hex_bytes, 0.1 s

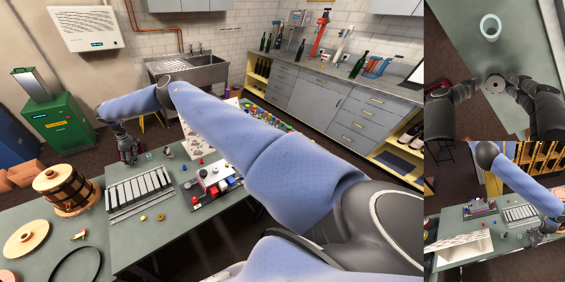R -503 749 664, 0 100 0, -1 0 -100, 50, tips 0 -37 177, 15 36 178, -15 36 178. Base. Camera 774, 0 67 74, 100 0 0

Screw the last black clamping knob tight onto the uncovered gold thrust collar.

800800800800800800C6380084E8008007B98008007B9800800800800
